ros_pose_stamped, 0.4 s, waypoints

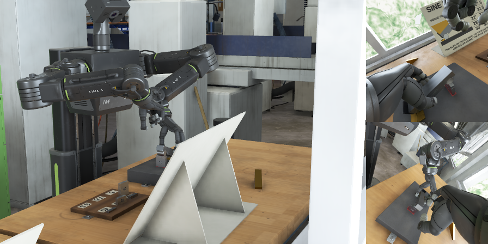R 454 -221 175, -1 6 -100, -10 99 6, 11, tips 15 22 91, 14 56 91, 6 36 62, -8 33 55, -18 33 50. L 448 -113 85, 8 -35 -93, -100 -8 -5, 36, tips 12 -15 104, 17 -64 105, 3 -64 105, -11 -63 103, -23 -64 91. Base. Camera 1479 -1513 525, -56 81 -19, 82 57 -1
right_pose: {position: {x: 0.4536, y: -0.2207, z: 0.1754}, orientation: {x: 0.048, y: -0.998, z: -0.028, w: 0.003}}
right_gripper: {position: 0.0110}
right_thumb: {thumb_x: 0.0145, thumb_y: 0.0225, thumb_z: 0.0908}
right_index: {index_x: 0.0144, index_y: 0.0562, index_z: 0.0915}
right_middle: {middle_x: 0.0056, middle_y: 0.0361, middle_z: 0.0621}
right_ring: {ring_x: -0.0084, ring_y: 0.0335, ring_z: 0.0552}
right_little: {little_x: -0.0182, little_y: 0.0332, little_z: 0.0496}
left_pose: {position: {x: 0.4480, y: -0.1125, z: 0.0845}, orientation: {x: 0.718, y: -0.672, z: 0.151, w: 0.105}}
left_gripper: {position: 0.0359}
left_thumb: {thumb_x: 0.0118, thumb_y: -0.0153, thumb_z: 0.1042}
left_index: {index_x: 0.0169, index_y: -0.0638, index_z: 0.1054}
left_middle: {middle_x: 0.0029, middle_y: -0.0637, middle_z: 0.1049}
left_ring: {ring_x: -0.0108, ring_y: -0.0632, ring_z: 0.1027}
left_little: {little_x: -0.0226, little_y: -0.0636, little_z: 0.0915}
base: {forward: 0.0000, left: 0.0000, turn_left: 0.000}

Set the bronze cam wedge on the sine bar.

right_pose: {position: {x: 0.4536, y: -0.2205, z: 0.1755}, orientation: {x: 0.048, y: -0.998, z: -0.028, w: 0.003}}
right_gripper: {position: 0.0116}
right_thumb: {thumb_x: 0.0146, thumb_y: 0.0225, thumb_z: 0.0909}
right_middle: {middle_x: 0.0056, middle_y: 0.0361, middle_z: 0.0622}
right_ring: {ring_x: -0.0084, ring_y: 0.0334, ring_z: 0.0545}
right_little: {little_x: -0.0178, little_y: 0.0332, little_z: 0.0489}
left_pose: {position: {x: 0.4474, y: -0.1024, z: 0.1054}, orientation: {x: 0.718, y: -0.672, z: 0.151, w: 0.105}}
left_gripper: {position: 0.0369}
left_thumb: {thumb_x: 0.0127, thumb_y: -0.0150, thumb_z: 0.1043}
left_index: {index_x: 0.0179, index_y: -0.0643, index_z: 0.1056}
left_middle: {middle_x: 0.0030, middle_y: -0.0639, middle_z: 0.1051}
left_ring: {ring_x: -0.0108, ring_y: -0.0641, ring_z: 0.1027}
left_little: {little_x: -0.0229, little_y: -0.0656, little_z: 0.0911}
